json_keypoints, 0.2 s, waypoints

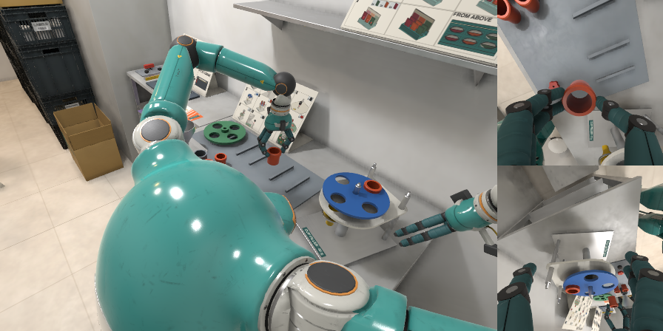R 426 -256 251, 13 41 -90, -95 32 1, 126, tips 0 -75 146, 12 74 147, -12 74 147. L 413 233 205, 0 1 -100, 91 -41 -1, 42, tips 0 30 145, 12 -30 147, -12 -29 146. Base. Camera -175 -291 748, 53 58 -62, 76 -64 4
{"right": {"points": [410.9, -304.9, 359.1, 495.8, -278.7, 250.3, 357.2, -232.6, 251.3], "thumb": [0.0, -74.9, 145.5], "index": [11.5, 73.8, 146.6], "middle": [-11.5, 73.6, 146.7]}, "left": {"points": [413.5, 232.4, 324.9, 441.4, 220.1, 204.7, 384.5, 246.0, 205.1], "thumb": [0.0, 29.9, 145.3], "index": [11.5, -30.0, 146.6], "middle": [-11.5, -29.3, 146.3]}, "base": [0.0, 0.0, 0.000]}

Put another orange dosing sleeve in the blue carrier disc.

{"right": {"points": [410.9, -305.0, 359.2, 496.0, -278.8, 250.5, 357.3, -232.6, 251.4], "thumb": [0.0, -74.8, 145.5], "index": [11.5, 73.0, 146.5], "middle": [-11.5, 73.5, 146.8]}, "left": {"points": [418.4, 181.2, 341.9, 439.5, 171.5, 221.8, 396.2, 191.2, 222.0], "thumb": [0.0, 15.3, 141.8], "index": [11.5, -17.4, 144.2], "middle": [-11.5, -18.7, 144.1]}, "base": [0.1, 0.1, 0.000]}
